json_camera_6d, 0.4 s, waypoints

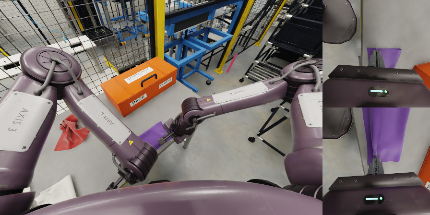R 39 142 639, -22 36 90, -64 -75 14, 2. L -134 261 550, -22 37 90, -65 -75 15, 2. Base. Head -6 53. Camera 621, 0 -60 -80
{"right": {"position": [0.039, 0.142, 0.639], "rotation": [-0.732, 0.550, -0.402, -0.643, -0.752, 0.143], "gripper": 0.002}, "left": {"position": [-0.134, 0.261, 0.550], "rotation": [-0.730, 0.551, -0.404, -0.646, -0.749, 0.147], "gripper": 0.002}, "base": [0.000, 0.000, 0.000], "head": [-0.099, 0.919]}

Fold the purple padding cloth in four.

{"right": {"position": [0.042, 0.142, 0.638], "rotation": [-0.733, 0.551, -0.399, -0.634, -0.766, 0.108], "gripper": 0.001}, "left": {"position": [-0.132, 0.261, 0.550], "rotation": [-0.746, 0.534, -0.398, -0.628, -0.763, 0.154], "gripper": 0.000}, "base": [0.000, 0.000, 0.000], "head": [-0.098, 0.919]}
